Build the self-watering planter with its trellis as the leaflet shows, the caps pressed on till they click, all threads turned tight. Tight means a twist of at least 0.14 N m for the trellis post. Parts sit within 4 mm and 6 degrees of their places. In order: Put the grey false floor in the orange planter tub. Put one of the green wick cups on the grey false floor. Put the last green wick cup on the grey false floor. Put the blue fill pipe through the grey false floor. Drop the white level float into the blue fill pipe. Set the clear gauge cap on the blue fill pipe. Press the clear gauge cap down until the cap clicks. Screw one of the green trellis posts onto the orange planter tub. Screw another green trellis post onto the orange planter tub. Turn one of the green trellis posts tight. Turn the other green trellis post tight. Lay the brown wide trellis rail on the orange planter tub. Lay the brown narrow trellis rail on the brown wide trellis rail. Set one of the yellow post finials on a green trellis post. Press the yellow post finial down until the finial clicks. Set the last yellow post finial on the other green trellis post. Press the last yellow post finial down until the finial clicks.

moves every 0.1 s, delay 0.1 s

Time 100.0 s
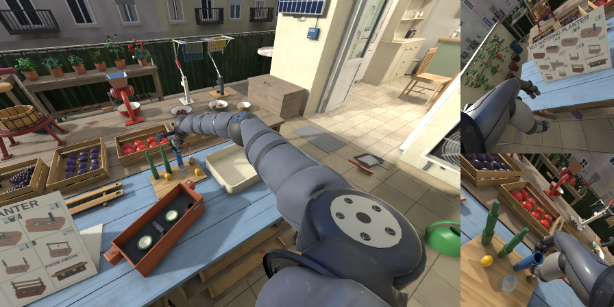C540 R439635419500600500436500577019t515532624i524566625m505566625r490540562l479539556e513562352 L364583215500600500577500436058t515490625i523417625m506417625r490460566l478461559e412544125 E454540

R500489500r500500497l500500498
R501479499
R503467495t503531486r500501497l500501498
R506460487e521468507 Le500499500
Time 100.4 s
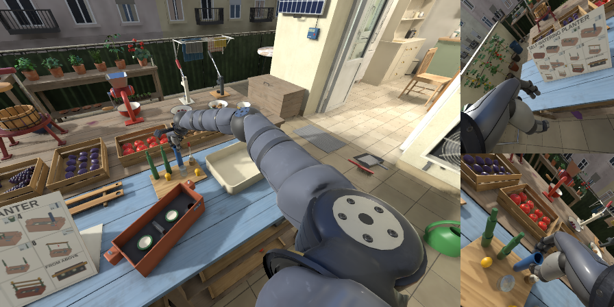C540 R439629419500600500436500577019t515531624i523566625m505565625r490540559l479540554e515559353 L364583215501600500577500436058t515490625i523417625m506417625r490460566l478461559e413544125 E454540

R511463474e532462506
R516471461i498482494r500501498l500501499
R519478454
R519481452
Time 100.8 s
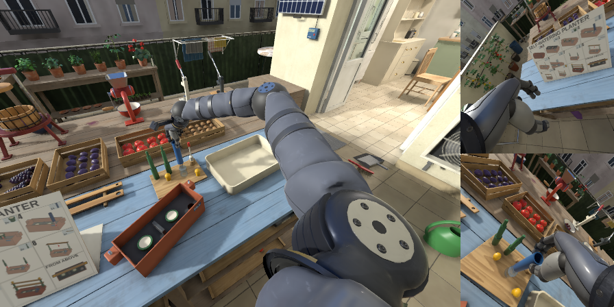C540 R444614406499600501436499577019t515531624i524566625m505566625r490541557l478541552e529544355 L364583215501600500577500436058t515490625i523417625m506417625r490460566l478461559e412544125 E454540

R519482452r500501499l500501499
R519482452e529487497
R519484452500500500500e526488496
R519486451e524490495
